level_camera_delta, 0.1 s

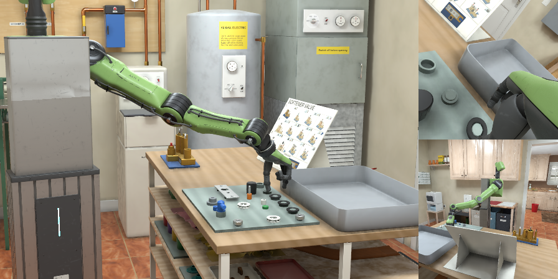R 225 528 1992, 0 100 -1, 83 0 56, 34, tips 15 13 124, 15 81 125, 7 44 74, -10 40 66. Base. Camera 1401, 0 18 98, 100 0 0

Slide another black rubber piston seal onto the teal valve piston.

R496516496500505500499t500501500m500500500r500500500 B500500500
